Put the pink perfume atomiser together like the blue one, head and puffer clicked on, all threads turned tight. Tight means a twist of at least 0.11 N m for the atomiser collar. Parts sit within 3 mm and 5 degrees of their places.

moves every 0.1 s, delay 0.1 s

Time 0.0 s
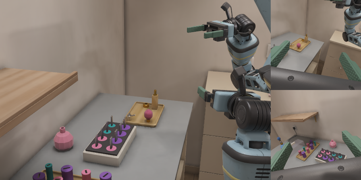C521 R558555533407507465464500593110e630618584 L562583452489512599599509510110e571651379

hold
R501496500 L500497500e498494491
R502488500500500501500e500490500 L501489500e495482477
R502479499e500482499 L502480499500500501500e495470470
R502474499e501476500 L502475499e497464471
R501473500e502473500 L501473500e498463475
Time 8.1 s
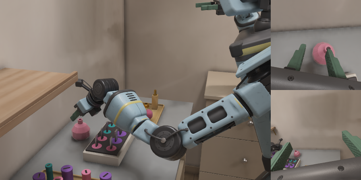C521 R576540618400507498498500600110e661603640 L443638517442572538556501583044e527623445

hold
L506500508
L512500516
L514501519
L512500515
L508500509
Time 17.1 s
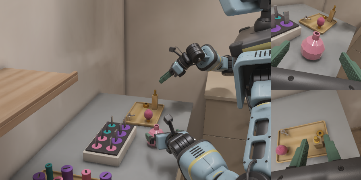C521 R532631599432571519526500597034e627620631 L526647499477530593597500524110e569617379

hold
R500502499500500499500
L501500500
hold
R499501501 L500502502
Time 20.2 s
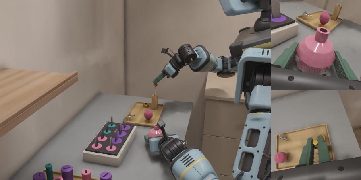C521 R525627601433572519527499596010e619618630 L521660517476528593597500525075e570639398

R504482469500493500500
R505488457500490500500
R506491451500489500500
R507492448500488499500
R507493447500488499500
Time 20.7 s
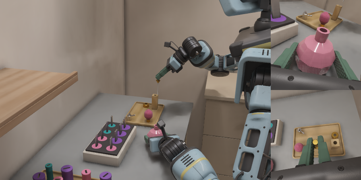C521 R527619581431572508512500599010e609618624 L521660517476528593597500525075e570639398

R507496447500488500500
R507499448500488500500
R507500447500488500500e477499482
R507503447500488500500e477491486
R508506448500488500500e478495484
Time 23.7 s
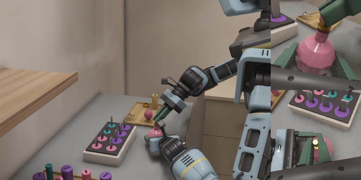C521 R520643516435572477466499594010e588626595 L521660517476528593597500525075e570639398

hold
R500502500500500499500
hold
hold
R500502500500500500528
hold
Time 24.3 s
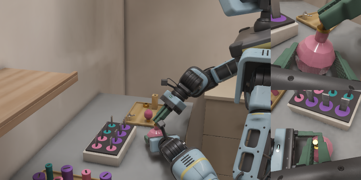C521 R520643516435572476466500594017e588627595 L521660517476528593597500525075e570640398

hold
hold
R501497500
R505489503
R510481508501499499500
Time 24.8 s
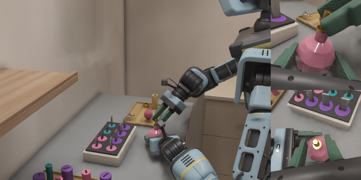C521 R521642517435572476466500594038e588626596 L521660517476528593597500525075e570640398

R508483523506495498500
R502489538512490496500
R498496548515486494500
R495499551515484494500
R495502551515483494500
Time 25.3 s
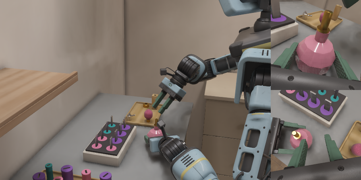C521 R522636536445581480448485584038e590615611 L521660517476528593597500525075e570639398

R494502551514483494500
R494501551513483493500
R494501552513482493500
R495501552513482493500
R495501552512481493500
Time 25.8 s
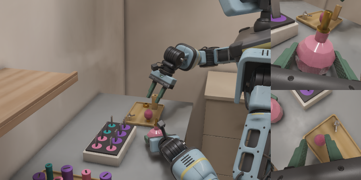C521 R519637564461591485422475557038e596602623 L521660517476528593597500525075e570640398

R495501551511481493500
R495501551511481492500
R495501552510480492500
R495501552509480492500
R495505551509479491500
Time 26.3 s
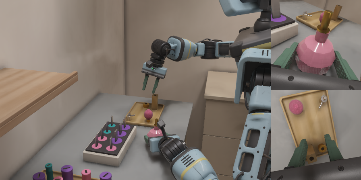C521 R516637592478597491404480521038e598594628 L521660517476528593597500525075e570640398

R495512546509477490500
R498527532507477490500
R500538518506478490500
R501537507505482492500
R501527502503488495500
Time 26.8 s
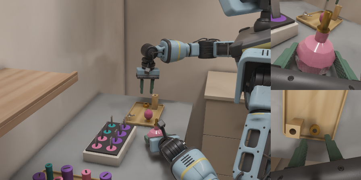C521 R515652607498600498402498480038e592595623 L521660517476528593597500525075e570640398

R501514500502494497500
R500505499
hold
hold
R500507499
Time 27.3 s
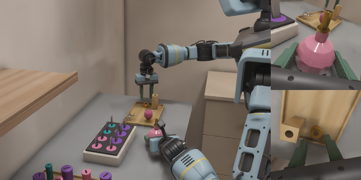C521 R516655607501600500403501475038e591596621 L521660517476528593597500525075e570640398

R500515498
R500519498499500500500
R500518498
R500516499
R500513500
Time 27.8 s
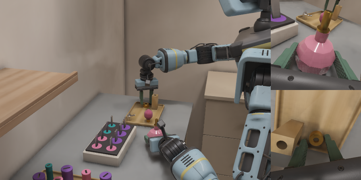C521 R516664606501600499403500475038e590600620 L521660517476528593597500525075e570640398

R500508500
hold
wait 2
R500500501500500500494
hold
hold
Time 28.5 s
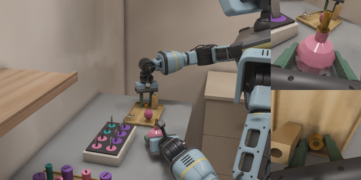C521 R516666606500600499403500475032e590601619 L521660517476528593597500525075e570640398

R500500500500500500494
hold
hold
R500493499
R499481499500500501494
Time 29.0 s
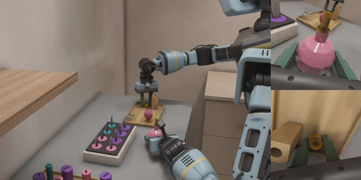C521 R516666606501600499403500475030e590600620 L521660517476528593597500525075e570640398

R496470493501494503500
R492465482502483505500
R488462473504475507500
R486462469504472508500
R487464465505470508500
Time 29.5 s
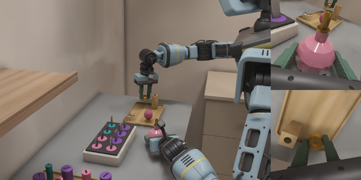C521 R512649598491600502413493450030e589592621 L521660517476528593597500525075e570640398

R489468462506468509500
R493473458506467509500
R497480454506467508500
R501488450506468507500
R505495449506470505500
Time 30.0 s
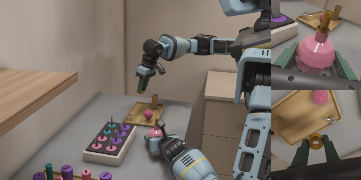C521 R508634575474596502458491410030e584587617 L521660517476528593597500525075e570640398

R509499449506470502500
R511501450505471500500
R511503449505471497500
R512503449506471494500
R513503450506471492500
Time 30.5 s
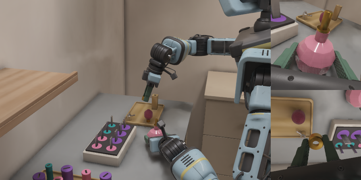C521 R513634548473596497513500401030e576586606 L521660517476528593597500525075e570640398

R514503450505471490500
R514503452505471488500
R513502454505472488500
R511502462505477490500
R508501474503484493500
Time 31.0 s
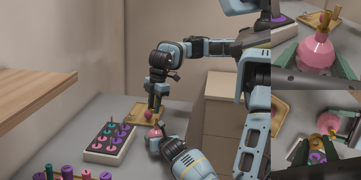C521 R520635522495600497562501421030e566583585 L521660517476528593597500525075e570640398

R504500486501492496500
R501500495500497498500
hold
hold
hold
